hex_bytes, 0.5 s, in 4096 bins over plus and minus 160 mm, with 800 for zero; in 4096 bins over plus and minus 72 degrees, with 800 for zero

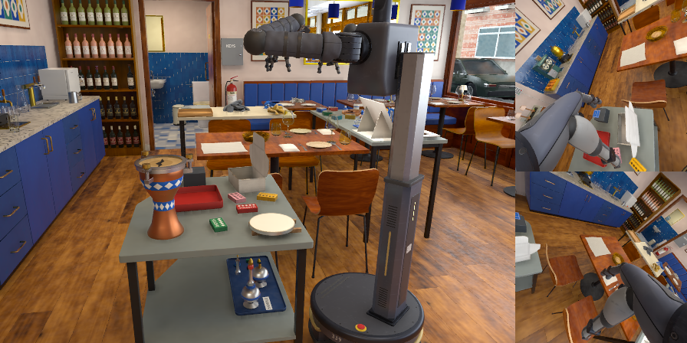R 372 112 2122, 0 100 0, -73 0 68, 96, tips 15 -12 123, 23 106 124, 6 106 125, -10 40 66, -22 39 60. L 97 89 1861, 0 100 0, 73 0 -68, 96, tips 15 12 123, 23 -106 124, 6 -106 125, -10 -40 66, -22 -39 60. Base. Camera 666, 0 30 95, 100 0 0

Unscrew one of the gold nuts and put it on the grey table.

800800800800800800000800800800800800800800800800800800800800800800800800800800800800000800800800800800800800800800800800800800800800D4C8DCA15
